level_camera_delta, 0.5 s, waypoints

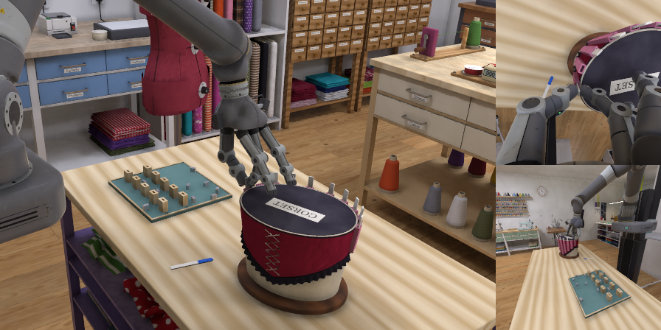R 17 529 1076, 18 97 -16, 72 -23 -65, 1, tips 0 -13 175, 30 95 176, 0 11 178, -30 95 176. Base. Camera 1520, 2 42 91, 100 -4 0

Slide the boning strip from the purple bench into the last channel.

R498451502500499499530t500485500i500524485m500515500r500521487 B500500500
